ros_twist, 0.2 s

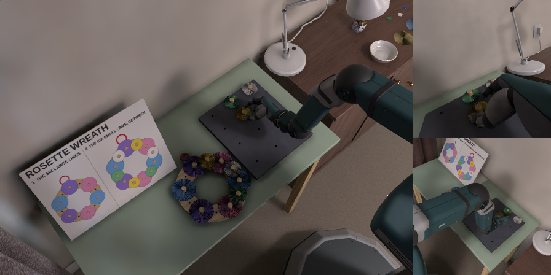R 700 72 850, 56 58 -59, 72 -69 0, 20, tips 15 23 124, 15 71 126, 6 44 74. Base. Camera 117 671 2132, 40 -28 -87, -59 -81 -1

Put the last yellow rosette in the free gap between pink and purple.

twist: {linear: {x: 0.017, y: -0.002, z: -0.033}, angular: {x: -0.01, y: 0.00, z: -0.01}}
gripper: {position: 0.015}
thumb: {thumb_x: 0.000, thumb_y: 0.007, thumb_z: 0.000}
index: {index_x: 0.000, index_y: -0.006, index_z: 0.000}
middle: {middle_x: 0.000, middle_y: 0.000, middle_z: 0.000}
cmd_vel: {linear: {x: 0.000, y: 0.000}, angular: {z: 0.00}}
